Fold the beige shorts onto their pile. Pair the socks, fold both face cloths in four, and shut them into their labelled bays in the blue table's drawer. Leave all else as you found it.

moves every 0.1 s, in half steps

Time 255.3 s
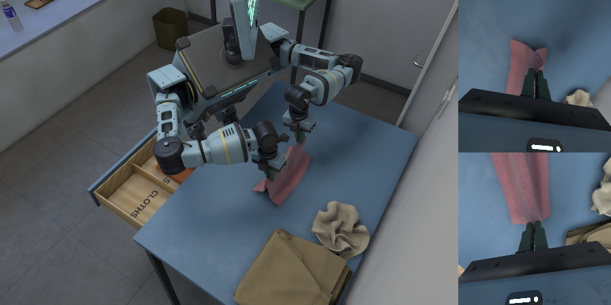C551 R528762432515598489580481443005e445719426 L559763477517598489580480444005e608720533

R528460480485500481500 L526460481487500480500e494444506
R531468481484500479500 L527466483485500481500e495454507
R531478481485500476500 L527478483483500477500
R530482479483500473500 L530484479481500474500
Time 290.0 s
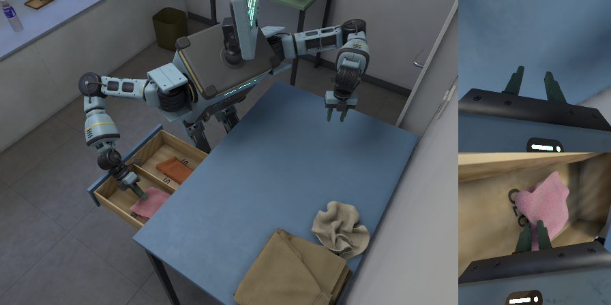C551 R399816448553577464563436456012e354732531 L596760502500600500600500492041e620709575

R496502502501500502500
R493504504503500505500
R488504504505498509500
R487504505506498511500
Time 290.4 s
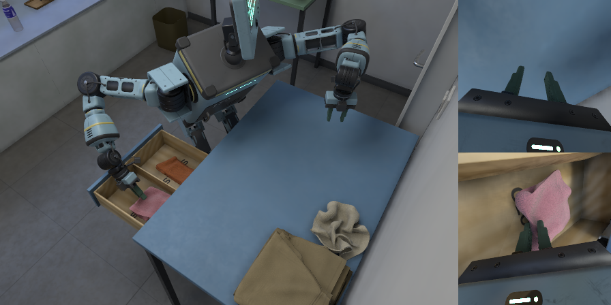C551 R397817448550579465565439455012e354730529 L596760502500600500600500492041e620709575

R488504507506498511500
R488504507506498511500
R488502507506498511500
R488502507506500511500
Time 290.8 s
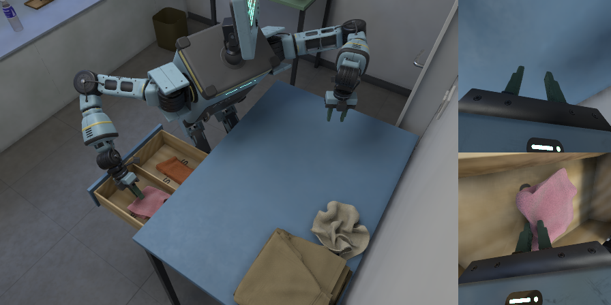C551 R394817450544584469570446454012e353724525 L596760502500600500600500492041e620709575

R488504507506500511500e497466474
R488504507506498511500e498460467
R488502507506498511500e501460463
R486502508507498512500e502464467
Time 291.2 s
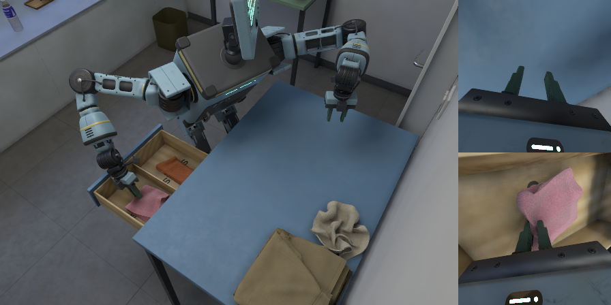C551 R392818451538589473575454452012e353717519 L596760502500600500600500492041e620709575

R486500508507498512500e503470471
R488500507507498512500
R488500507508498511500
R486502508508498511500
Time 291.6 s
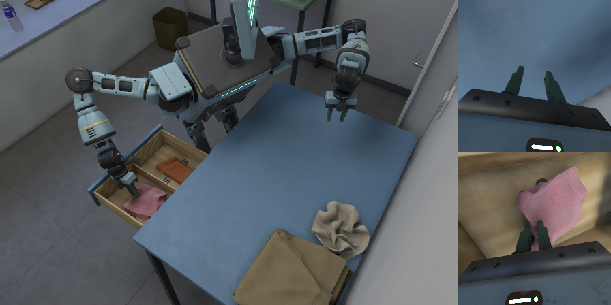C551 R389818452530593479579463451012e353711513 L596760502500600500600500492041e620709575

R486502508507498512500
R486502508507498512500
R486500508508498511500
R487500505507498510500
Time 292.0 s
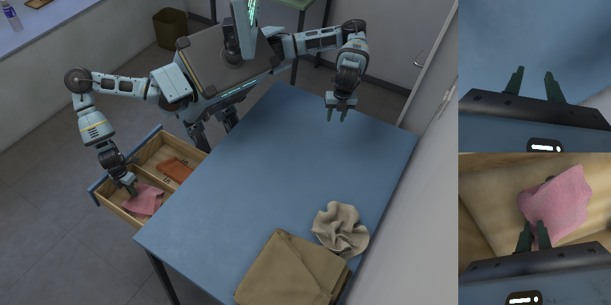C551 R386818454522596484582473450012e354708509 L596760502500600500600500492041e620709575

R491500505505498509500
R494500501
R498500501501500502500
hold
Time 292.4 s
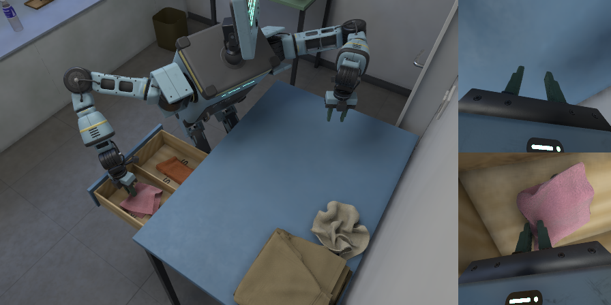C551 R385818454519597487584477450012e354707508 L596760502500600500600500492041e620709575

hold
R500500500500500500520
hold
hold
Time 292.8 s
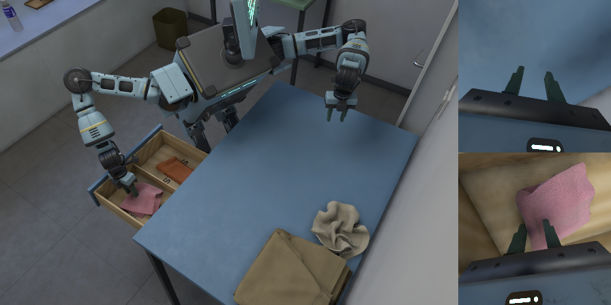C551 R385818454519597487584477450032e354707508 L596760502500600500600500492041e620709575

hold
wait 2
R496500505503500505500
R490498507508500511500
R487494509511500517500
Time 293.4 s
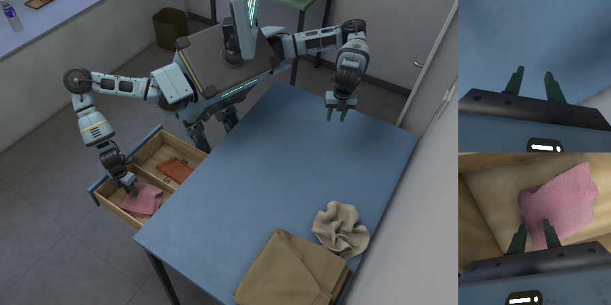C551 R384818455515598490584482449032e355706506 L596760502500600500600500492041e620709575

R487490509512500518500
R489486506511500517500
R493478504509498513500
R498468501507500508500
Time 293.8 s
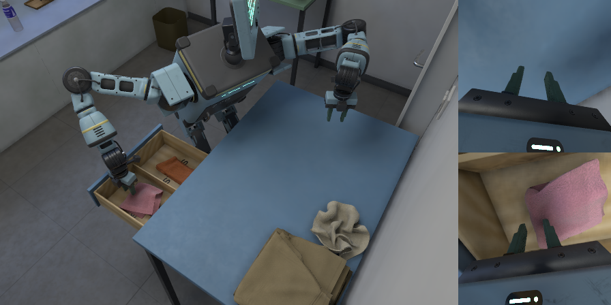C551 R382815457503600497586496449032e356703503 L596760502500600500600500492041e620709575

R500460500505500504500e505482518
R499454498502500504500e505482527
R499452498501500502500
R499452494
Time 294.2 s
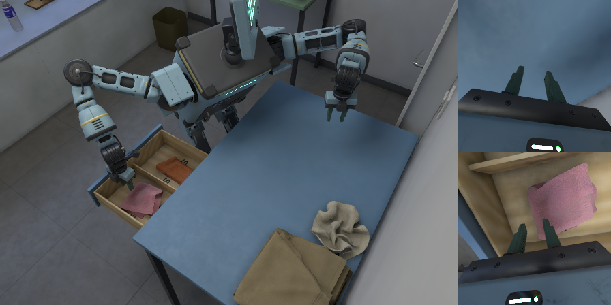C551 R382805456500600500586500449032e357698508 L596760502500600500600500492041e620709575

R500454487
R497458481
R496462480
R497468481e501500506
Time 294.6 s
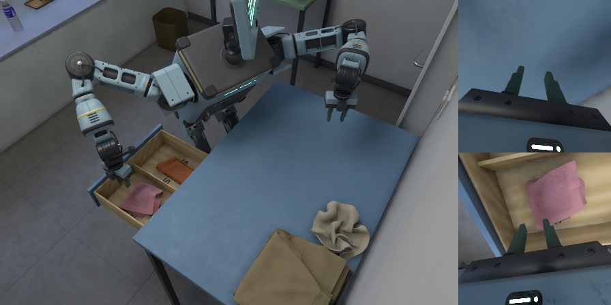C551 R381796453500600500586500449032e359695511 L596760502500600500600500492041e620709575

R499476485
R500486491
hold
hold
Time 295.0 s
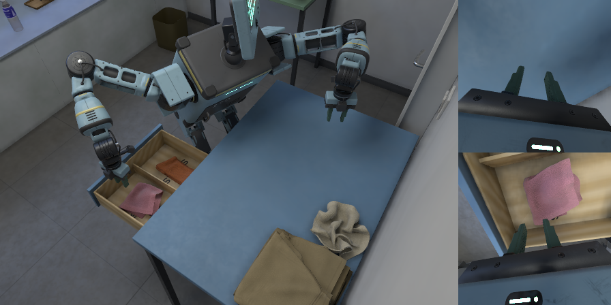C551 R381792451500600500586500448032e358695511 L596760502500600500600500492041e620709575

hold
R510506493500500500496
R521514484498500496490
R533520477496500493500
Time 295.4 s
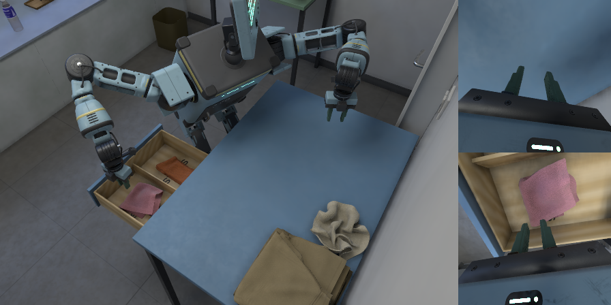C551 R384794449502600499586498448022e358696509 L596760502500600500600500492041e620709575

R540524474493500492493
R546528471493500492500
R547530470493500490493
R544532472493500490500e493532465
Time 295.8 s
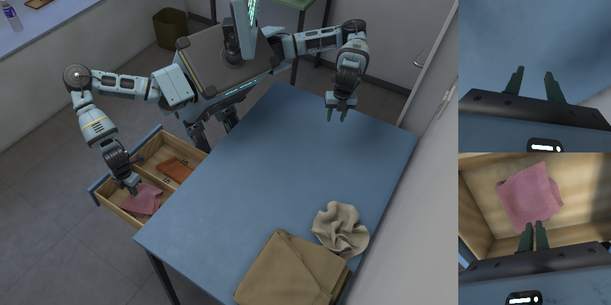C551 R392799443507600495585491449007e357701501 L596760502500600500600500492041e620709575

R539532475494500489500
R533532477495500491500
R531532481495500496500
R527534483496500497500
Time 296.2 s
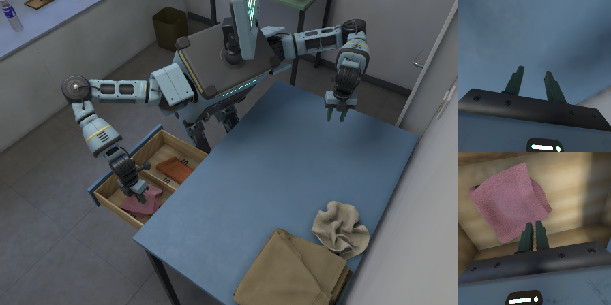C551 R401807438513599490585484450007e356707493 L596760502500600500600500492041e620709575

R523534483499500498504
R521534484500500500504
R520534487500500500504
R517532489500500500504
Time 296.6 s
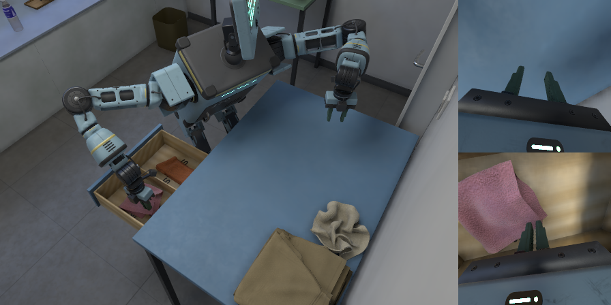C551 R405815434514599490585483449011e357712484 L596760502500600500600500492041e620709575

R511528492500500500504
R506524494500500500497
R504518498
R502508499
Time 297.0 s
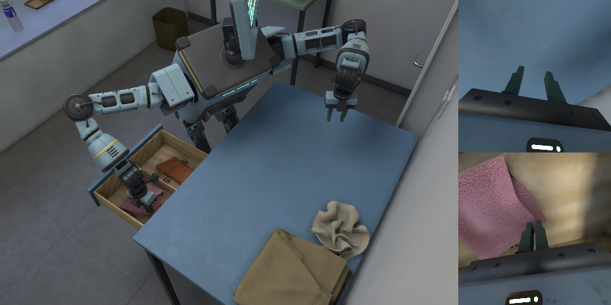C551 R407820433514599491585483449006e358715480 L596760502500600500600500492041e620709575

R502502499
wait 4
R500502500
hold
hold
hold
R500502500
hold
hold
R500502500500500500497
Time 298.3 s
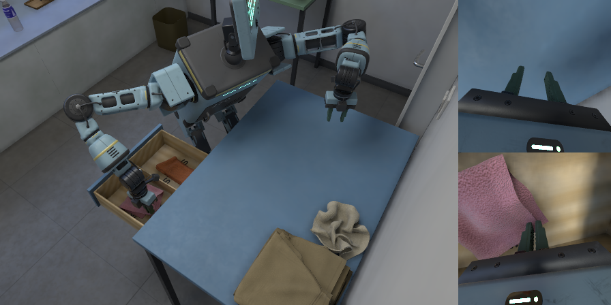C551 R407820433514599491585483449006e358715479 L596760502500600500600500492041e620709575

hold
R500502500500500500505
R500500500
hold
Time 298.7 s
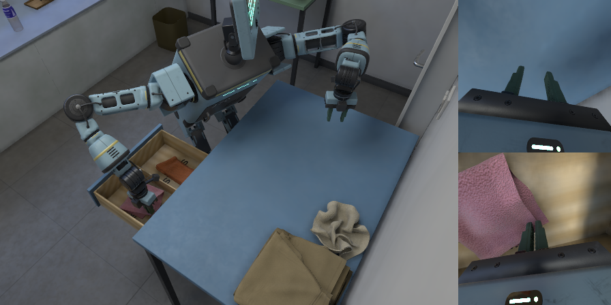C551 R407820433514599491585483449005e358715479 L596760502500600500600500492041e620709575

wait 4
R500502500
hold
hold
hold
R500502500
hold
hold
hold
R500502500
hold
R497502499
R495502498
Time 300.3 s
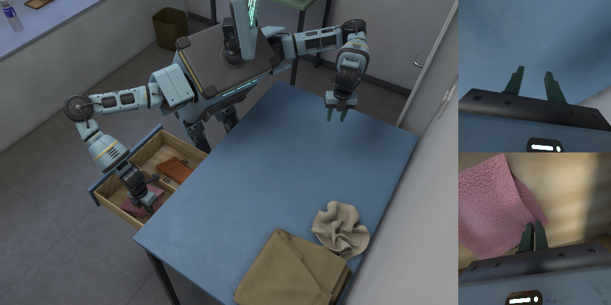C551 R407820433514599491585483450005e358715479 L596760502500600500600500492041e620709575

R492502498
R490502499
R489502497
R489502497
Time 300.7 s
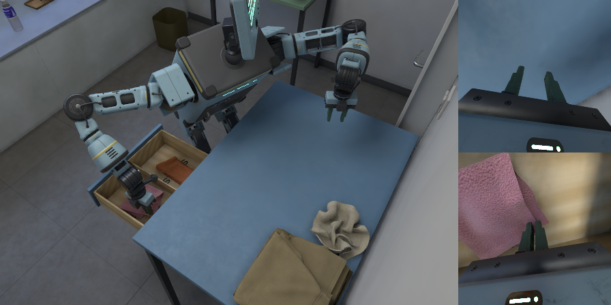C551 R405820433514599491585483449005e358715480 L596760502500600500600500492041e620709575

R489502497
R489502497
R489502497
R489502497
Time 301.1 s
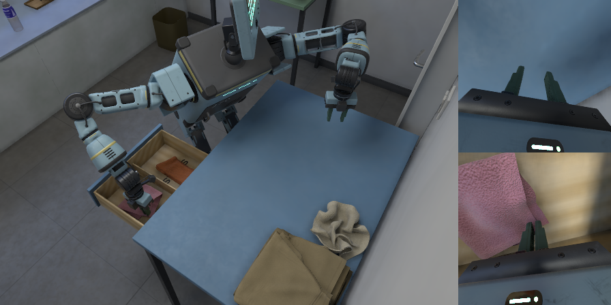C551 R403820432514599491585483449005e358714480 L596760502500600500600500492041e620709575

R487502498
R487502498
R489502497
R489502497
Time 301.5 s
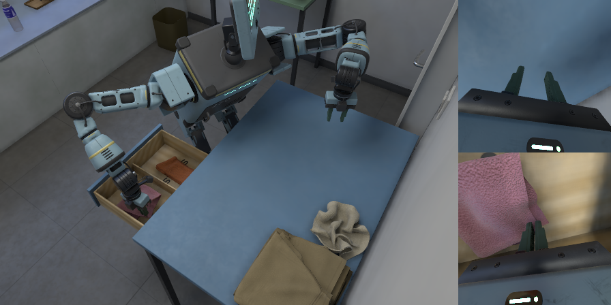C551 R401820432514599491585483450005e358714481 L596760502500600500600500492041e620709575

R487502498
R487502498
R489502497
R492502498
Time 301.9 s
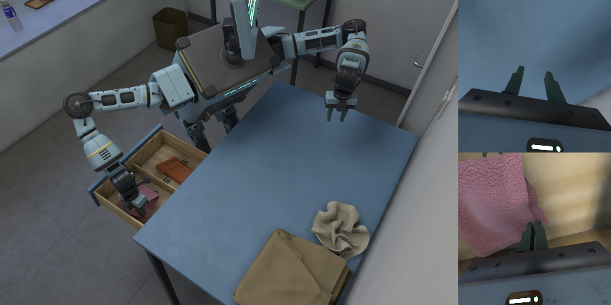C551 R398820431514599491585483449005e358713481 L596760502500600500600500492041e620709575

R493502499
R495502498
hold
hold
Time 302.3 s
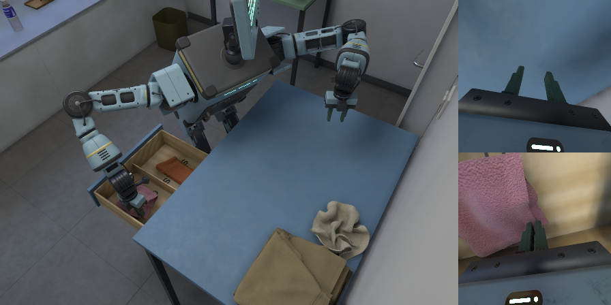C551 R397820431514599491585483449005e358713481 L596760502500600500600500492041e620709575

hold
R500494500
R500484500500500500504
R501476502
R500468504
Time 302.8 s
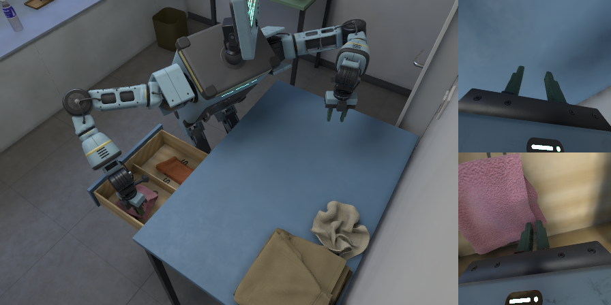C551 R397818431514599491585483449008e357712483 L596760502500600500600500492041e620709575

R497460504
R496456505501500502507
R493454508502500504500
R487454514504500507504e498480530
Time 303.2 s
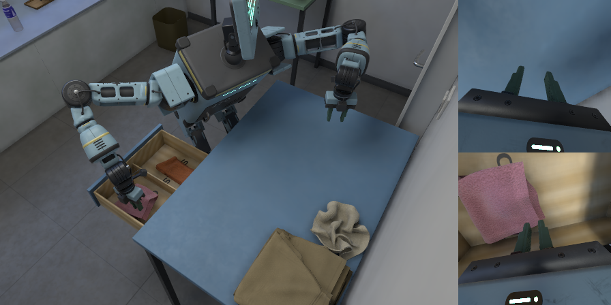C551 R396808433513599491585485449015e357707489 L596760502500600500600500492041e620709575

R481454519505500509500e498478535
R475454525507500508505e500474538
R469452531507500508500e503468544
R463452536505500509504e506466549
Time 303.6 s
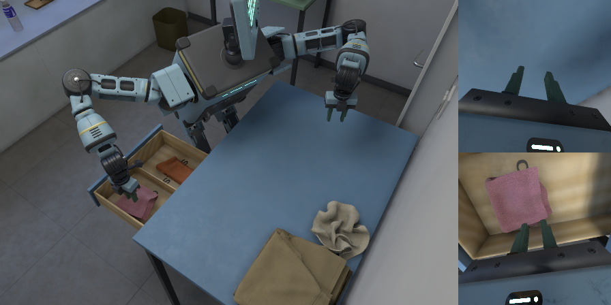C551 R391798438506600495585492449024e357701497 L596760502500600500600500492041e620709575

R462456539505500509500e505468552
R463460536507500508500
R468468529
R476476522504500503500
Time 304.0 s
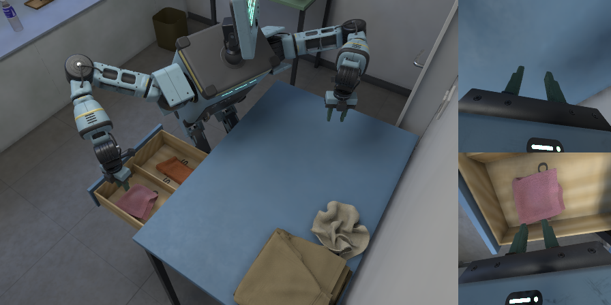C551 R383789446501600499586498449028e359695508 L596760502500600500600500492041e620709575

R487488514502500504500
R496496505501500502503
hold
hold
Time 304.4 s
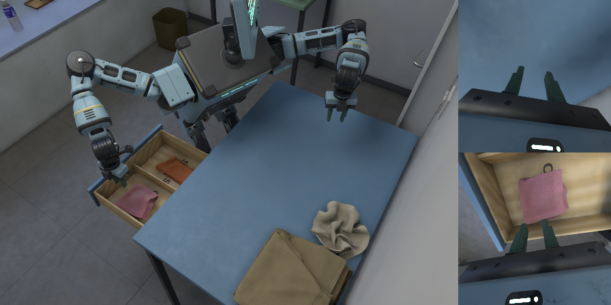C551 R382788447500600500586500448028e359693510 L596760502500600500600500492041e620709575

hold
R500500500500500500503
R500500500500500500503
hold
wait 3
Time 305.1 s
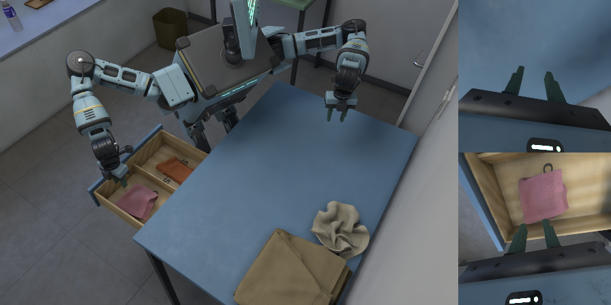C551 R381788447500600500586500448031e359693510 L596760502500600500600500492041e620709575

R500502500501500502495
R500508500
R502512499501500502500
R502512499501500502500
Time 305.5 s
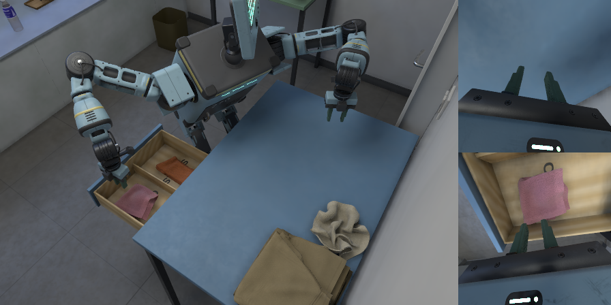C551 R382789447499600500586501448026e359694508 L596760502500600500600500492041e620709575

R503510501502500504500
R503510501
R502512499501500502492
R502512499502500504500
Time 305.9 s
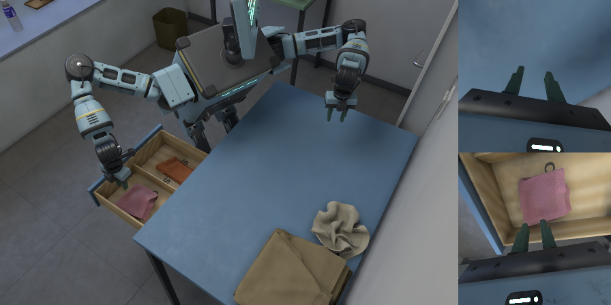C551 R382791447497600501586503448023e359694506 L596760502500600500600500492041e620709575

R502510499
R502510499502502504500
R502512499
R502512499503500501500
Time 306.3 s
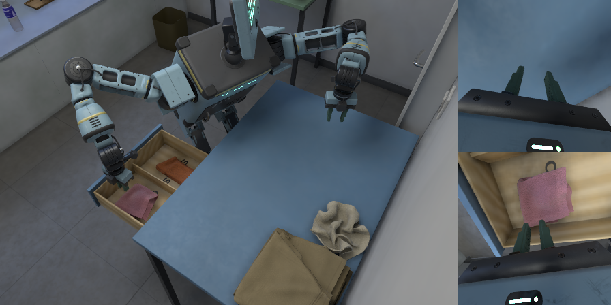C551 R383794447495600503585506448018e359694502 L596760502500600500600500492041e620709575

R500510500503500501500
R502510499502500504500
R502512499502500504500
R502512499502500504500
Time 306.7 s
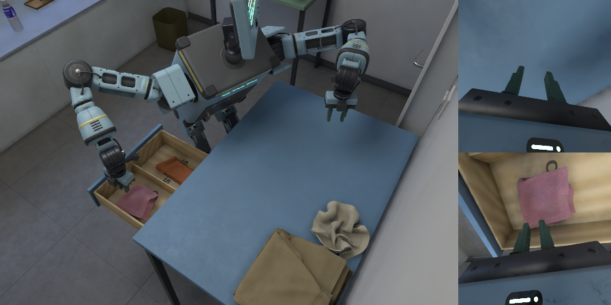C551 R383797447493600505585508448018e359695499 L596760502500600500600500492041e620709575

R500510500
R503510501501500502491
R502510499502500504500
R502512499502500504500
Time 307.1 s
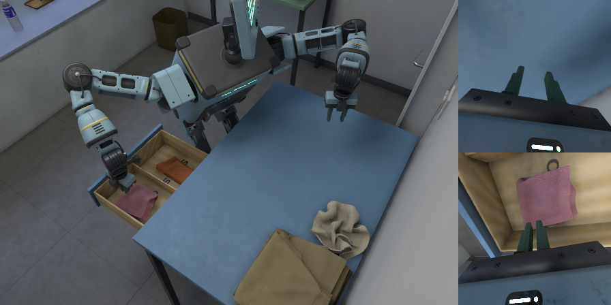C551 R383799447491599505585511448008e359696497 L596760502500600500600500492041e620709575

R502512499502502504500
R500512500502502504500
R500510500502500504500
R500510500504500503500
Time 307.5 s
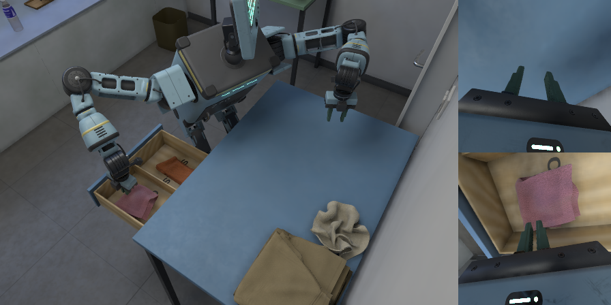C551 R383801447488599507584514447008e359697493 L596760502500600500600500492041e620709575

R502510499504500503500
R502512499
R500512500502502504500
R500512500
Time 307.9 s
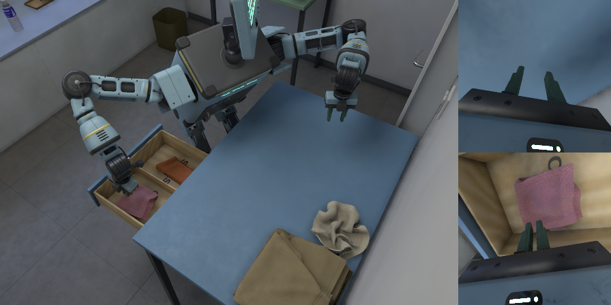C551 R383804446486599509583517447008e359699490 L596760502500600500600500492041e620709575

R502510499502500504503
R502510499502500504503e498512492
R500512500501500502496
R500512500501500502500
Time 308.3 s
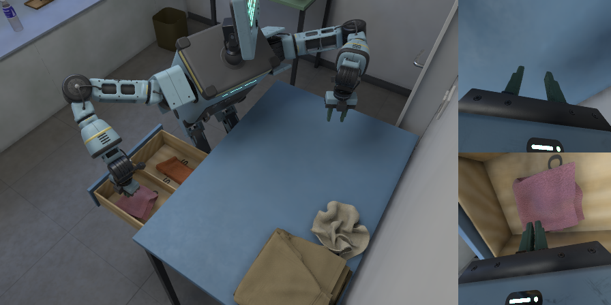C551 R384806446485598510583518447004e359701488 L596760502500600500600500492041e620709575

R501510502
R501510502
R500512500501500502500
R500512500
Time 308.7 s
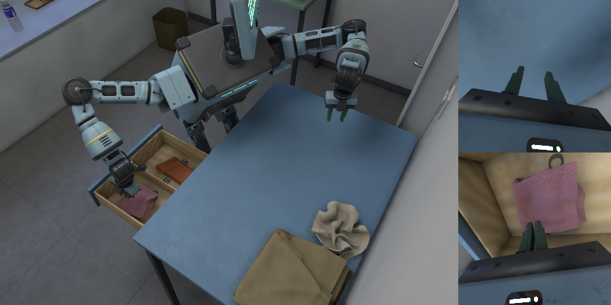C551 R384809446484598511583520447004e359703486 L596760502500600499600500492041e620709575

R500512500501500502500
R500510500
R500512500
R500512500
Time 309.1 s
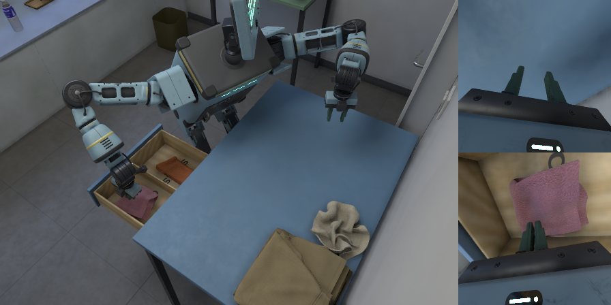C551 R384811446483598511582520447004e359704484 L596760502500600500600500492041e620709575

R500512500
R498510501
R498510501
R498512501
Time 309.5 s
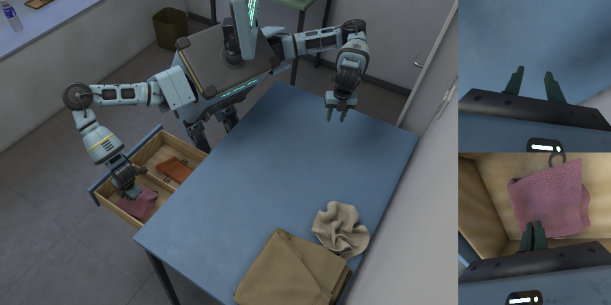C551 R384814447483598511582521447004e359705483 L596760502500600500600500492041e620709575

R500512500
R500512500
R500512500
R500510500
